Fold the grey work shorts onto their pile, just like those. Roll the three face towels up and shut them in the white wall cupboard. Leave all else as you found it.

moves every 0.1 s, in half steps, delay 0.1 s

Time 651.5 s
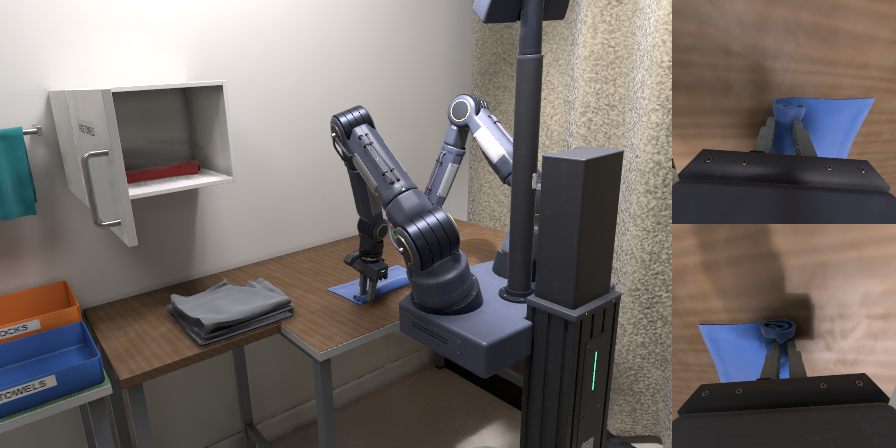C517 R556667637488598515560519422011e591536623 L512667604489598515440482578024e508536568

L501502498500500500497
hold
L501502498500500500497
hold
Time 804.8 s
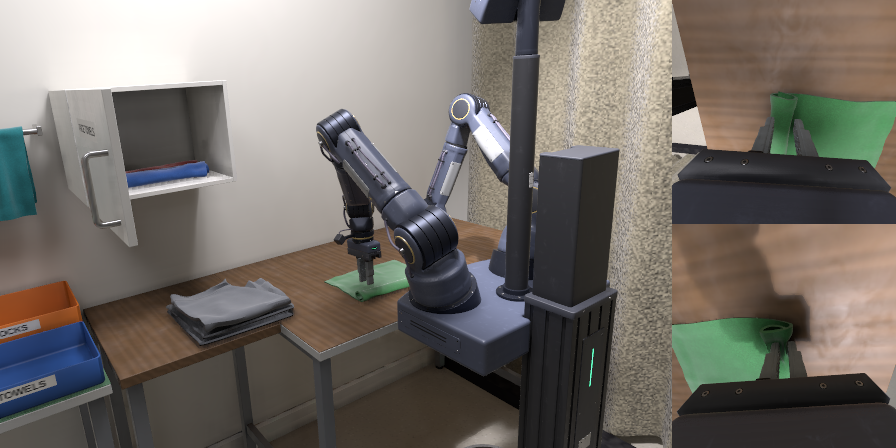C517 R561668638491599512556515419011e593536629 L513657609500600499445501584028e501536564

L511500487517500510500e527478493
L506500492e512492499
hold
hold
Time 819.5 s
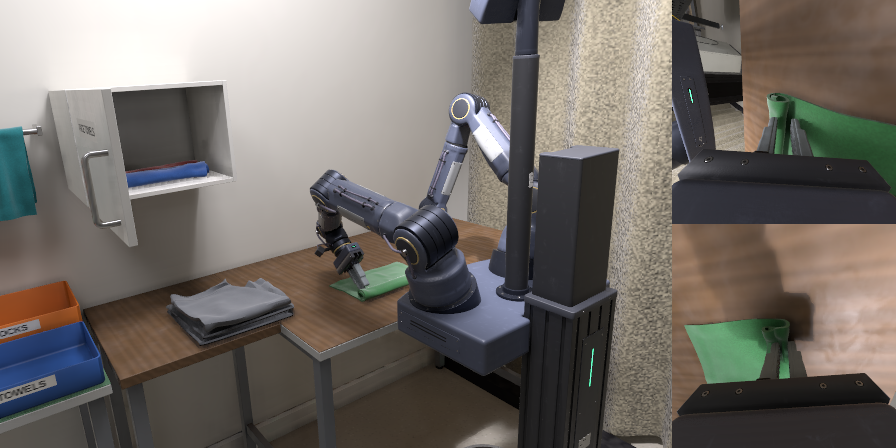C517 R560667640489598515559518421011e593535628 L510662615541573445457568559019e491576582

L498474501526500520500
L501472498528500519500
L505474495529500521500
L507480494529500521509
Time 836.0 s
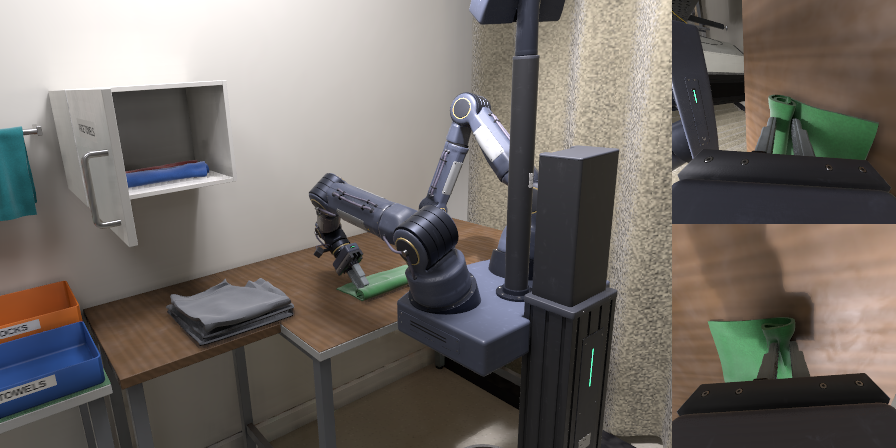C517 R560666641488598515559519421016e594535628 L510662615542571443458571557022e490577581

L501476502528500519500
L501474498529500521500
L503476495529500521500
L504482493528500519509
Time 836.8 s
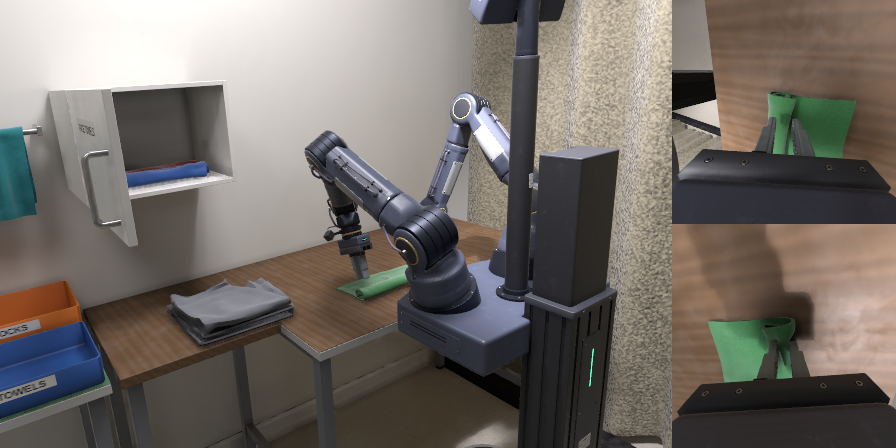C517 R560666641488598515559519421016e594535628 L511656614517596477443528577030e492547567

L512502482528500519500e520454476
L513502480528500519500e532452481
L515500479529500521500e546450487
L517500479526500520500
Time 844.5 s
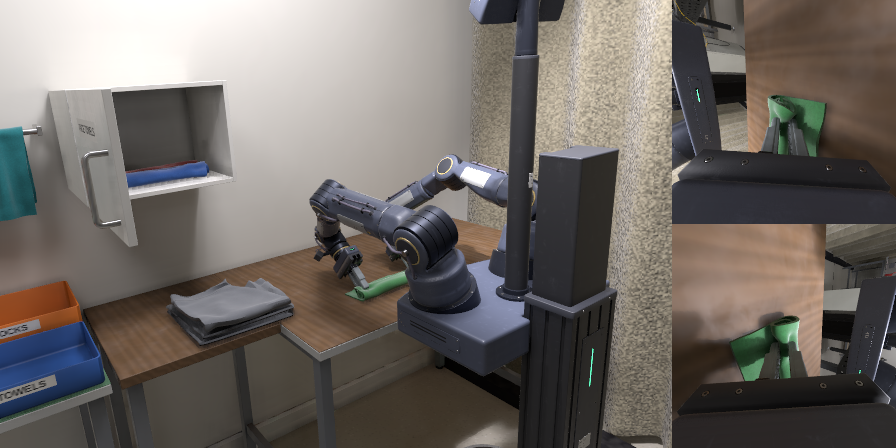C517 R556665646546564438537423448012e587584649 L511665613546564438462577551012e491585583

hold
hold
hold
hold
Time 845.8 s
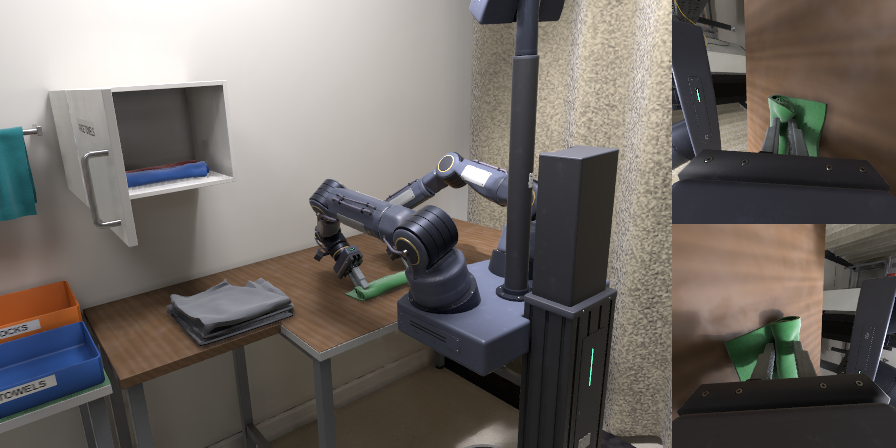C517 R556664646544566439539425446027e588582649 L511665613546563438462577551012e491585583

R486480518523498517500
R494478508526500518500 L501500498
R498472501528500519500
R501470498529500521500
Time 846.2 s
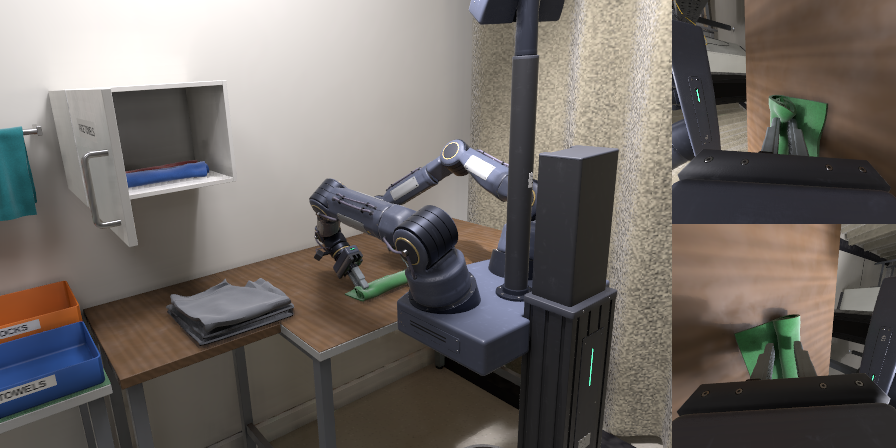C517 R554659649535581453547441435027e593568649 L511665613546564438462577551011e491585583

R505472495529500521500
R506480492529500521508
R506490490528500519500
R508496490528500519500
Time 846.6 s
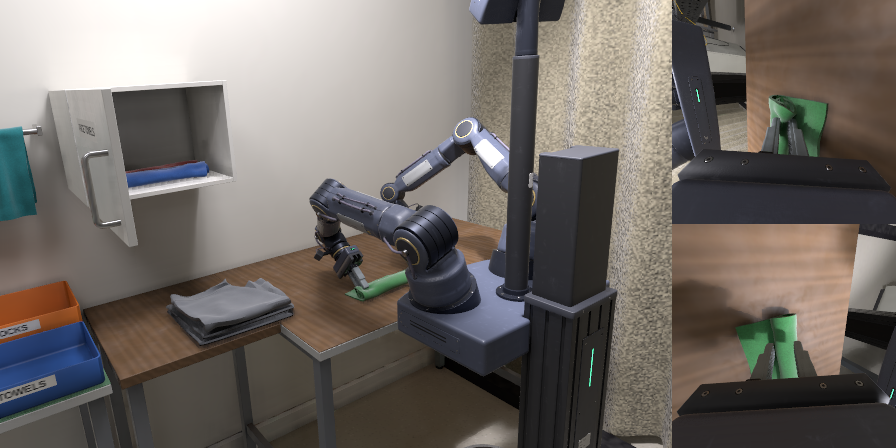C517 R555655648522593471555463425027e601553645 L511665613546564438462577551011e491585583

R509500487529500521500
R510500485529500521500
R512500482529500521500e527456476
R514500482529500521500
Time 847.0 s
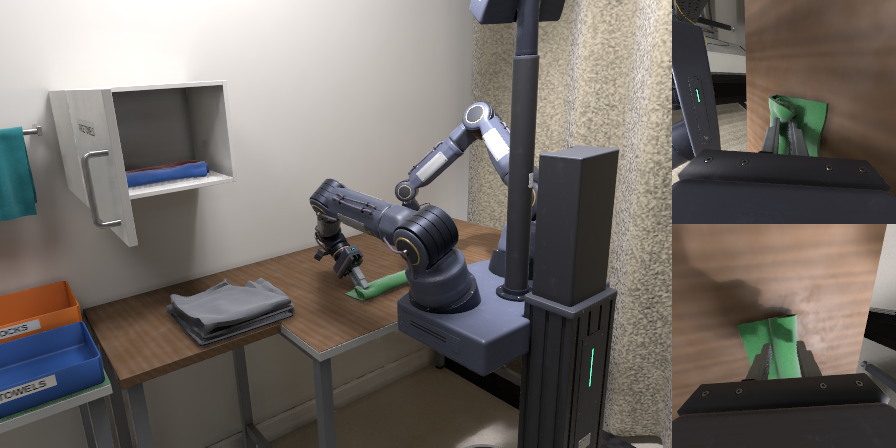C517 R557656645508599491559488420035e608542640 L511664613546564438462577551011e491585583

R515502479529500521500
R515500477526500520500
R509498481516500512500
R504498491
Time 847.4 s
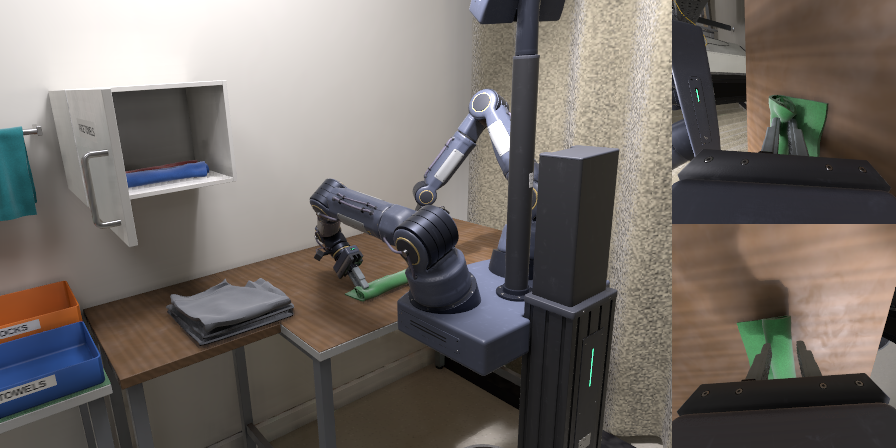C517 R560656641494600507559509420035e608534633 L511664613546564438462577551011e491585583

R502500499
hold
R501500498502500499500
R498510501505498503500
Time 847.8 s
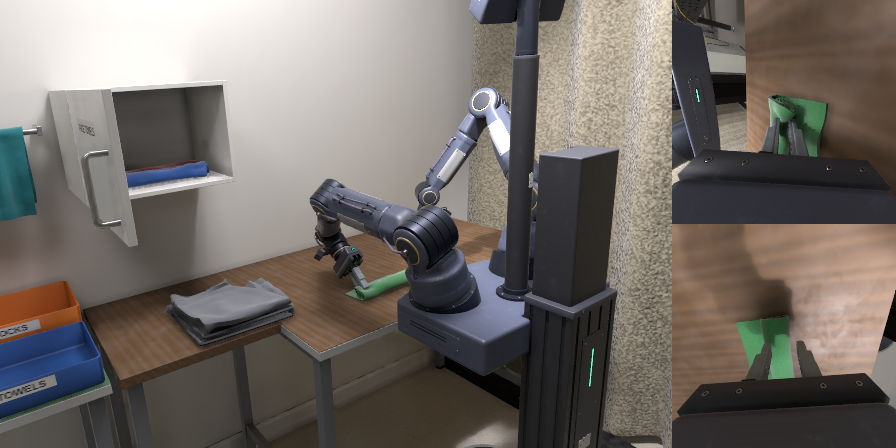C517 R560656641494600508559510420035e608533633 L511665613546564438462577551011e491585583

R496520501507496504500
R497526503507498504500
R496524501505498505500
R498524501
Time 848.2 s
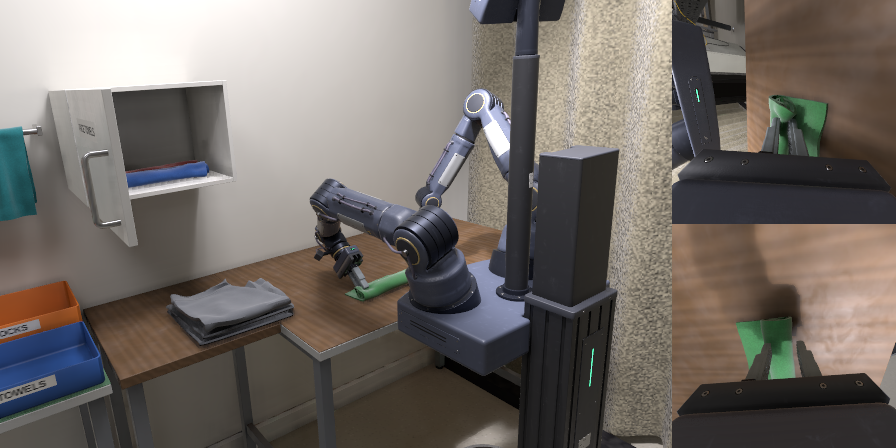C517 R559661642491599512560515421035e603535632 L511665613546564438462577551011e491585583

R500524500
R500526500
R500524500
R502516499
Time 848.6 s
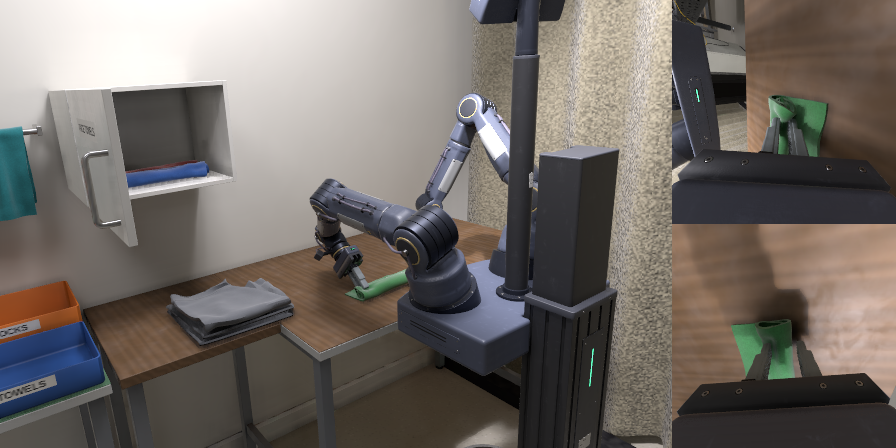C517 R558666642490599512560516422035e598537633 L511665613546564438462577551011e491585583

R504508499500500500497
hold
R503504497502500499500
hold
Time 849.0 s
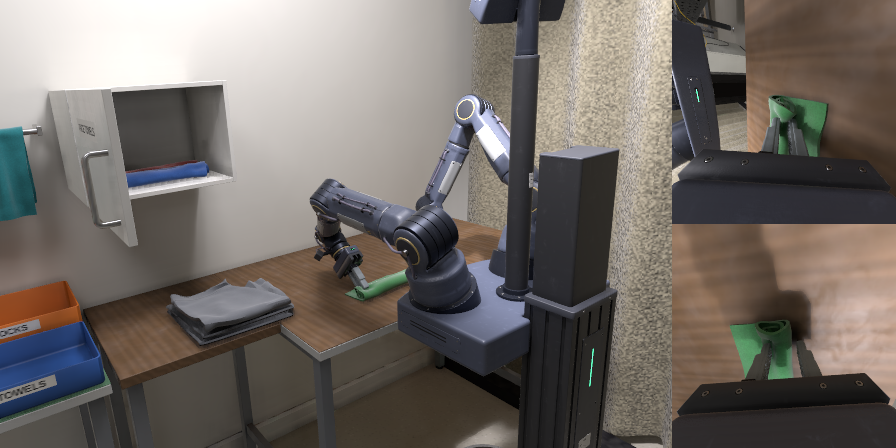C517 R558666643489599513560517422034e597537632 L511665613546564438462577551011e491585583

R505504496502500499497
R506504498
R505502496500502500497
R503502497500502500500
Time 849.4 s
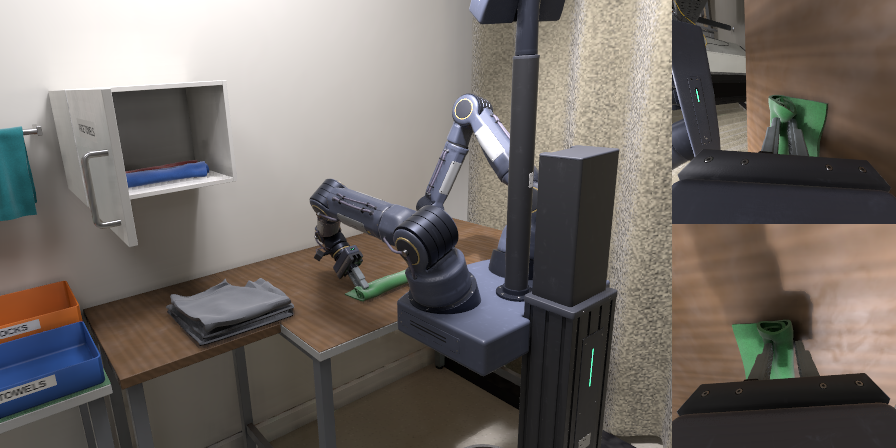C517 R558666643489598515560519422029e596537631 L511665613546564438462577551011e491585583

R503502497502500499497
hold
R505504496500500500497
hold
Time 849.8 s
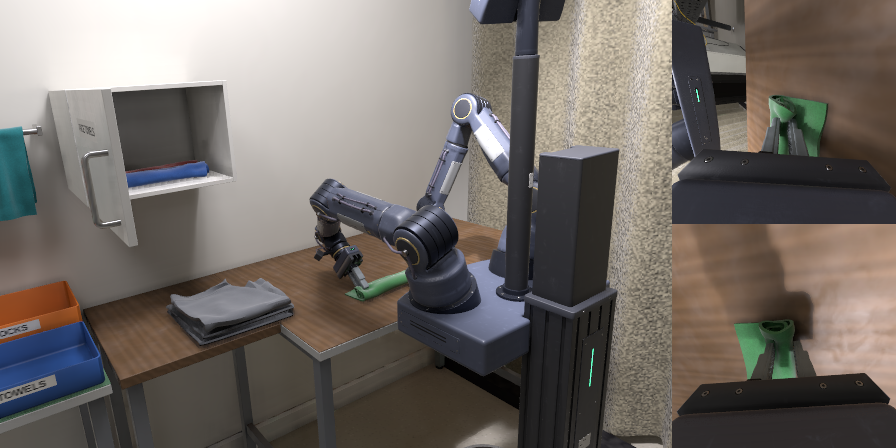C517 R558666643488598516560520422024e595536630 L511665613546564438462577551011e491585583

R505502496499500498497
hold
R503504497499500498497
R503504497
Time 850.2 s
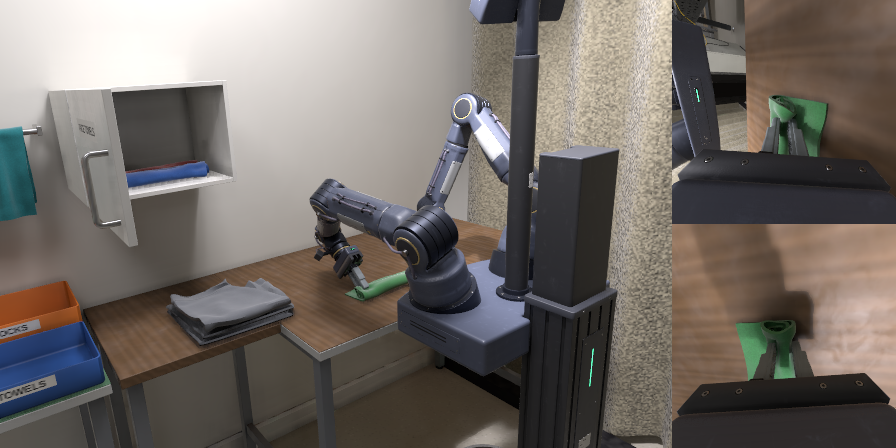C517 R558666643488598516560520422020e595536630 L511665613546564438462577551011e491585583

R503504497500500500497
hold
R505504496499500498497
hold
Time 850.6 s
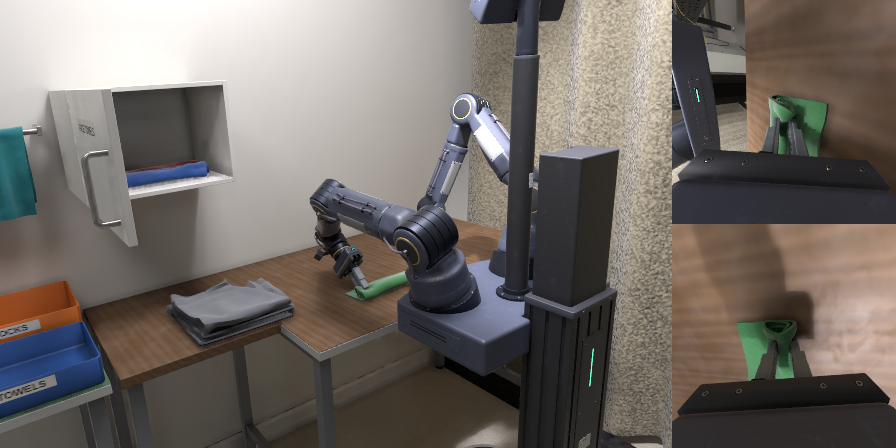C517 R558666643488598516560520423018e594536629 L511665613546564438462577551011e491585583

R503504497498502499497
hold
R503502497499500498497
hold
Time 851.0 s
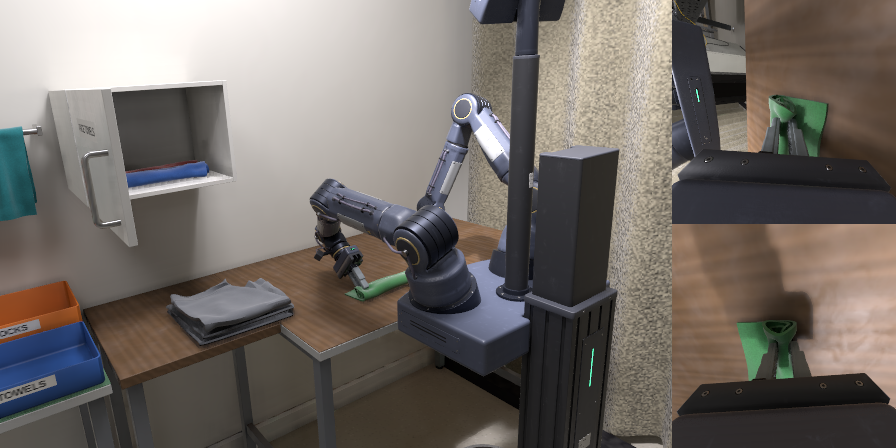C517 R558666643488598516560520422018e595536630 L511665613546564438462577551011e491585583

R505504496500500500497
hold
hold
L500500500502500499515
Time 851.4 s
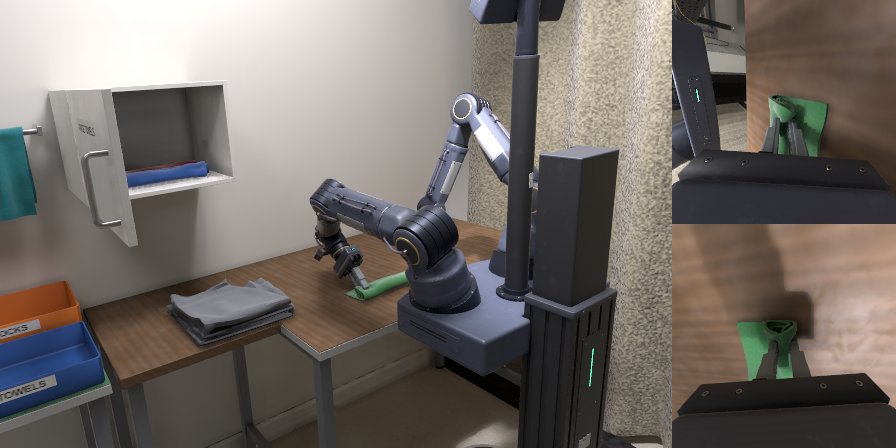C517 R558666643488598516560520422017e594536629 L511665613546564438462577551011e491585583

hold
L501500498
hold
hold
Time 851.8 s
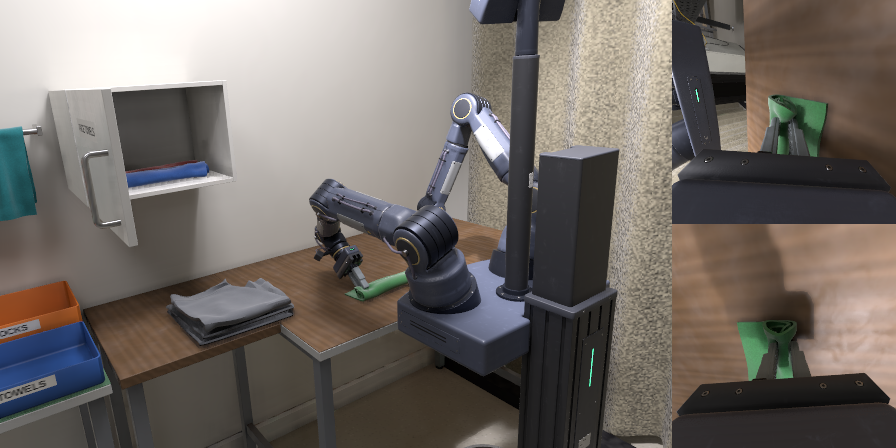C517 R558666643488598516560520422017e594536629 L512665613546564438462577551025e490585583

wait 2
L501498498
L503496495
L503496495
hold
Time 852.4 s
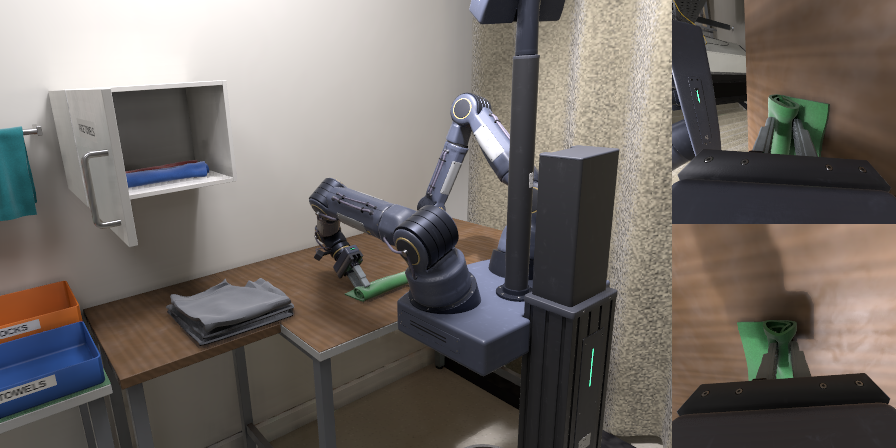C517 R558666643488598516560520422017e594536629 L512664612546564438462577551026e490584583

hold
L500496500
L493492512508500506500
L485486523518500512500
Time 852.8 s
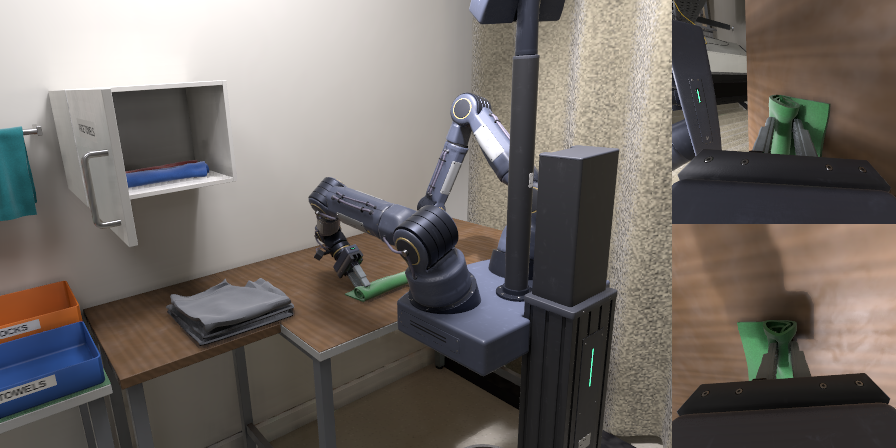C517 R558666643488598516560520422017e594536629 L511664613545566440461575553026e490583583

L486482518523500517500
L492478510526500518500
L499474502526500520500
L501470498529500521500
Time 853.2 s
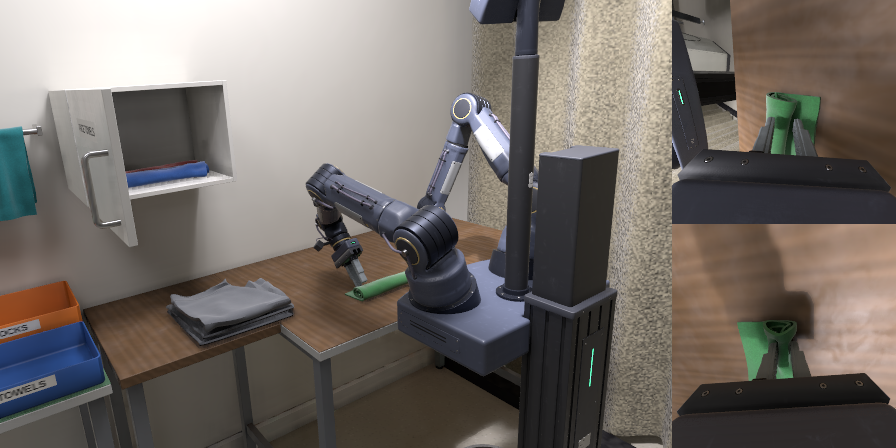C517 R558666643488598516560520422017e594536629 L509659616536580452452560564026e489570578

L505472495530500521500
L506476492530500521509e497430457
L508488492529500521500
L508496490529500521500
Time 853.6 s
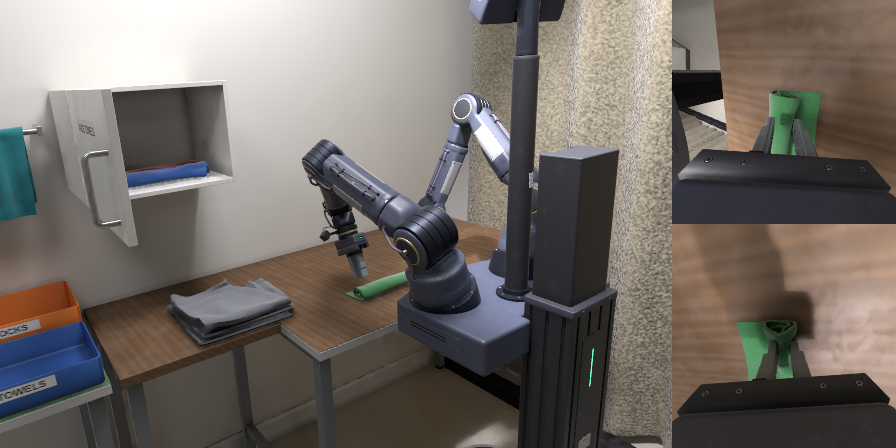C517 R558666643488598516560520422017e595536629 L510655615522593470445537575026e488554569

L509500489528500519500
L508500485528500519500
L512502482527500522500
L516500481529500521500
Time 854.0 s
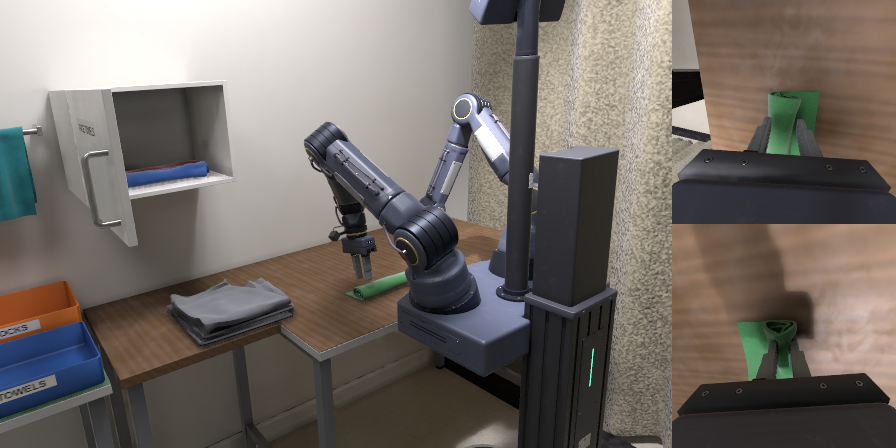C517 R558666643488598516560520422017e595536629 L512656612508599490441513580035e493543564

L517502479529500521500
L515502477528500519500
L512500484518500512500
hold
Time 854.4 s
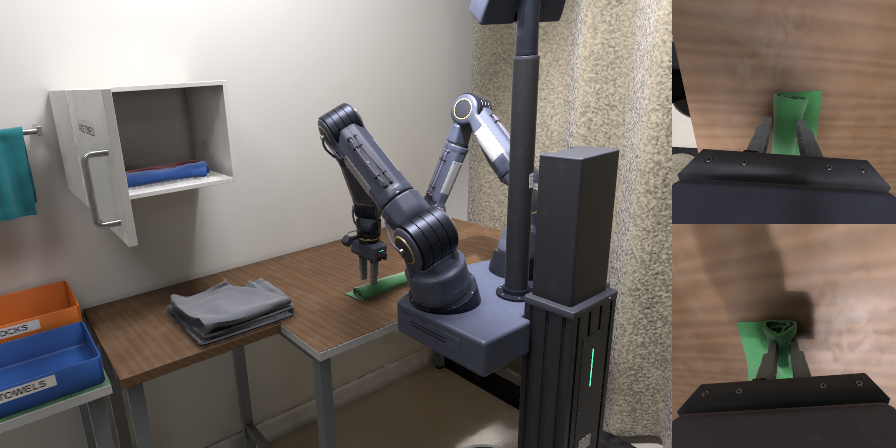C517 R558666642488598516560520422017e595536629 L515656608495600508441491580035e502534562

hold
L500498500
L500500500500500500503
L500510500503500503500
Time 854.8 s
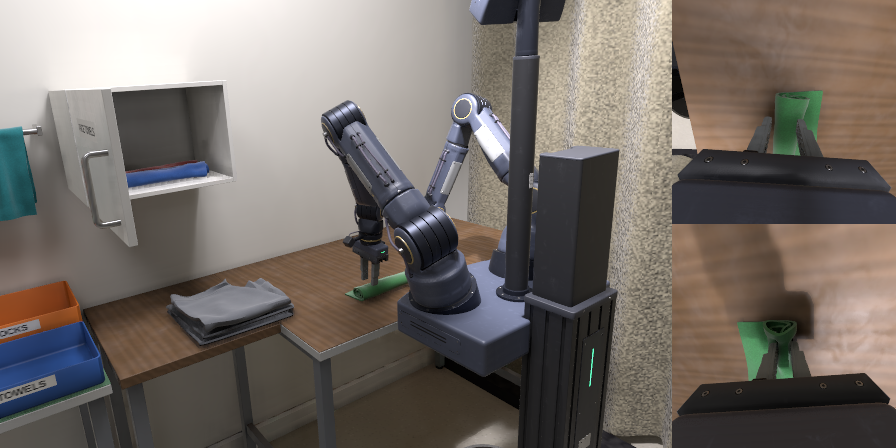C517 R558666642488598516560520422017e595536629 L515656609495600508441491580035e502534562

L500520500506498507500
L501524502508498506500
L501524502
L500526500502500501500
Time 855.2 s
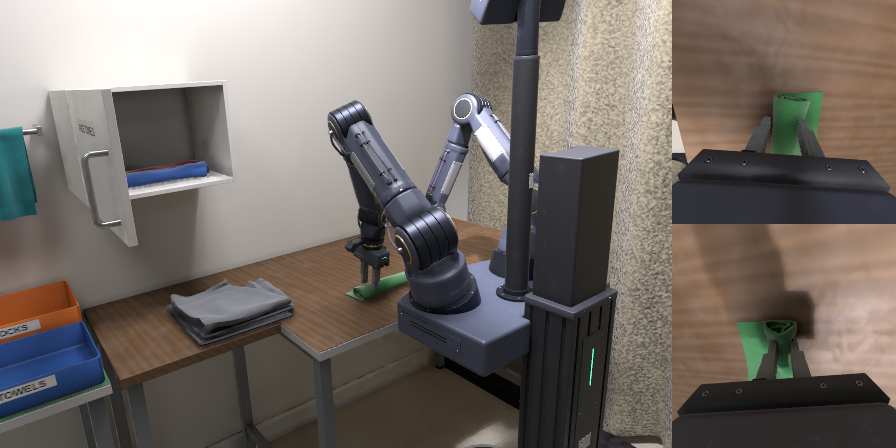C517 R558666642488598516560520422017e595536629 L514661609491599512440486579038e506535566

L500524500
L499524498
L500524500
L500516500
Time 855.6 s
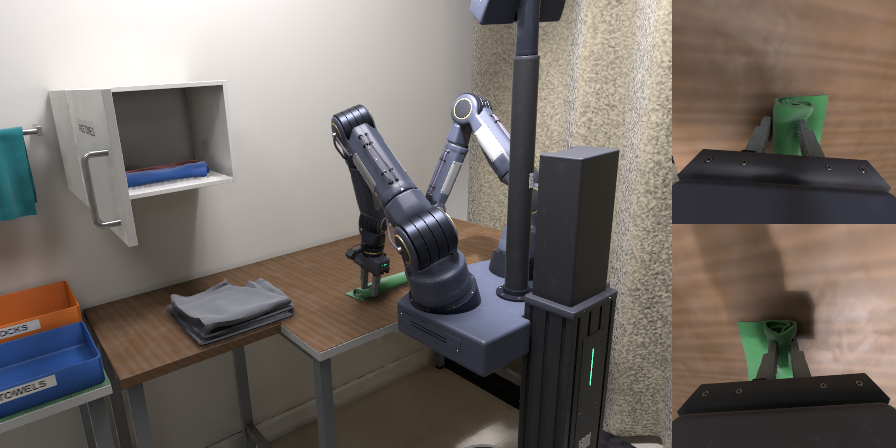C517 R558666642488598516560520422017e595536629 L514666609491599512440485579039e508537571

L501506498500500500497
L501502498
L501502498501500502500
hold
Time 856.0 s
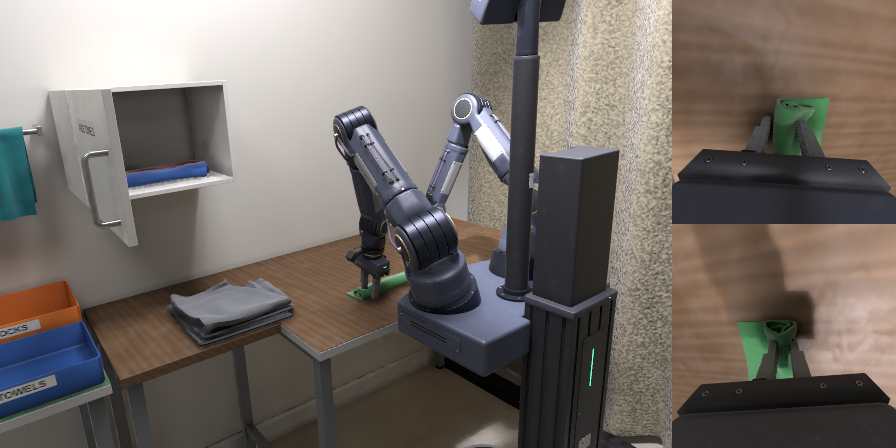C517 R558666643488598516560520422017e595536629 L514666610490599513440484579036e509537571

L501502496501500502497
hold
L501502496500500500497
L501502496502500499500
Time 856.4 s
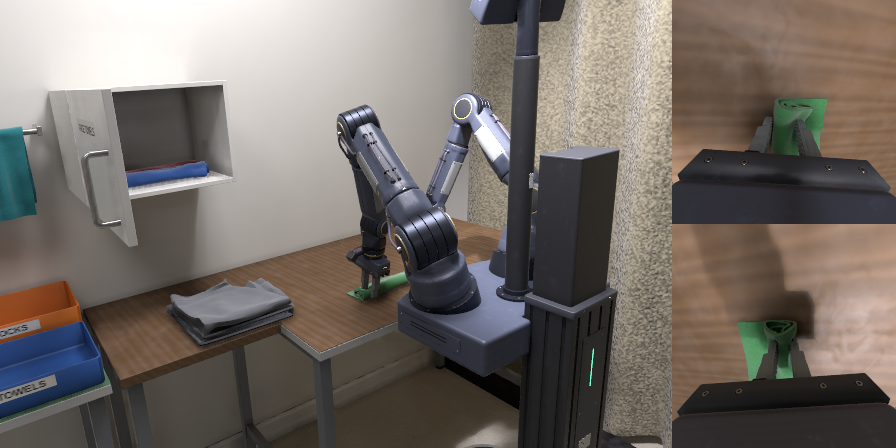C517 R558666643488598516560520422017e595536629 L514666610489598514441482579031e511537572

L501500496502500501497
hold
L501502496498500501497
hold
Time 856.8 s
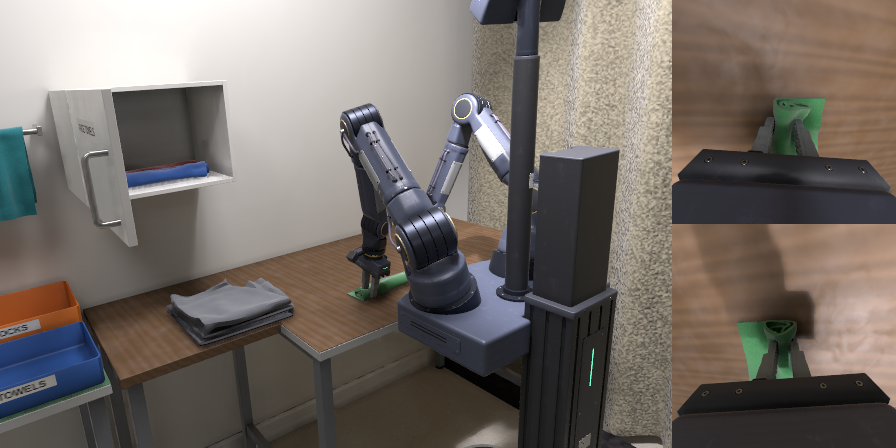C517 R558666643488598516560520422017e595536629 L514666610489598515441481579026e512536572

L501502496500498500497
hold
L501502498500500500497
L501502498
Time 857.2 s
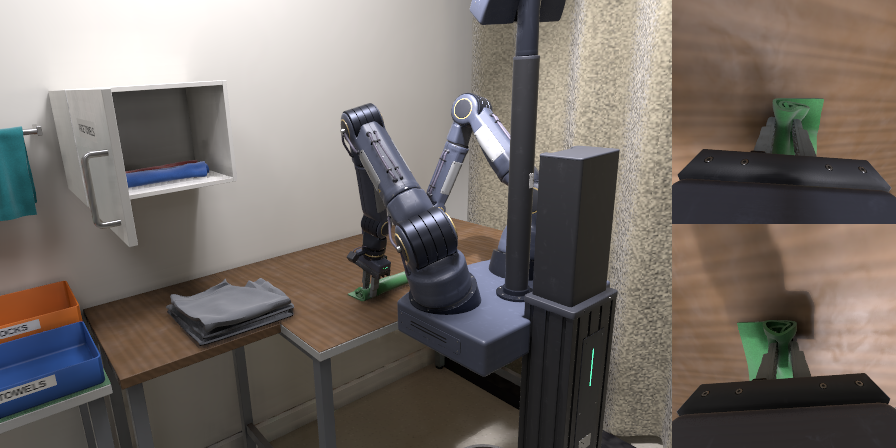C517 R558666642488598516560520422017e595536629 L514666610488598516441481578022e513536572

L501502496498500499497
hold
L501502498500500500497
hold
